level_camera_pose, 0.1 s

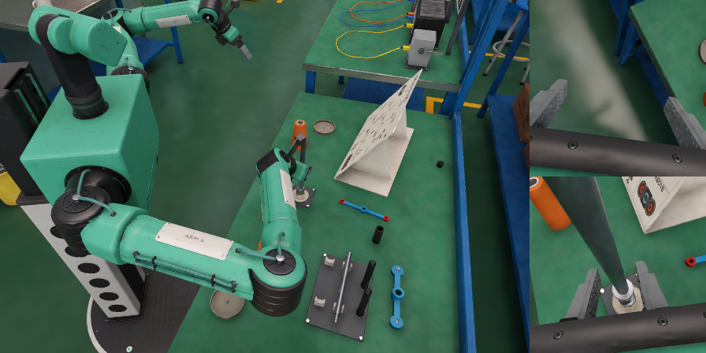R 100 781 814, 44 64 63, 81 1 -58, 40. L -111 630 1319, 41 86 31, 58 2 -81, 110. Base. Camera 921, -2 71 70, 100 2 0
R525695453544564563581501442040 L472657580541586531558502419110 B500500500

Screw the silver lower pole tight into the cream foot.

R525689454542569559581500442040
